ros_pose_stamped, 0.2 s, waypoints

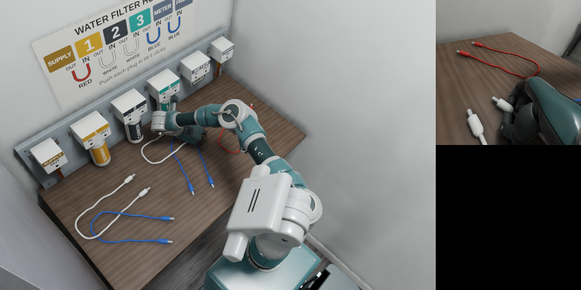R 595 -330 777, 25 -40 -88, -85 -53 0, 4, tips 18 32 105, 20 58 107, 6 43 73, -10 40 65, -21 39 59. Base. Camera 29 258 1916, 34 -45 -83, -71 -70 9
pose: {position: {x: 0.5953, y: -0.3298, z: 0.7773}, orientation: {x: 0.849, y: -0.468, z: 0.214, w: 0.119}}
gripper: {position: 0.0037}
thumb: {thumb_x: 0.0178, thumb_y: 0.0320, thumb_z: 0.1052}
index: {index_x: 0.0198, index_y: 0.0581, index_z: 0.1066}
middle: {middle_x: 0.0060, middle_y: 0.0433, middle_z: 0.0732}
ring: {ring_x: -0.0099, ring_y: 0.0400, ring_z: 0.0650}
little: {little_x: -0.0215, little_y: 0.0391, little_z: 0.0588}
base: {forward: 0.0000, left: 0.0000, turn_left: 0.000}

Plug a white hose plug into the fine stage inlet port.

pose: {position: {x: 0.5859, y: -0.3143, z: 0.8325}, orientation: {x: 0.847, y: -0.473, z: 0.212, w: 0.117}}
gripper: {position: 0.0000}
thumb: {thumb_x: 0.0185, thumb_y: 0.0404, thumb_z: 0.1021}
index: {index_x: 0.0203, index_y: 0.0510, index_z: 0.1030}
middle: {middle_x: 0.0060, middle_y: 0.0433, middle_z: 0.0689}
ring: {ring_x: -0.0099, ring_y: 0.0400, ring_z: 0.0607}
little: {little_x: -0.0204, little_y: 0.0401, little_z: 0.0545}
base: {forward: 0.0000, left: -0.0003, turn_left: 0.000}
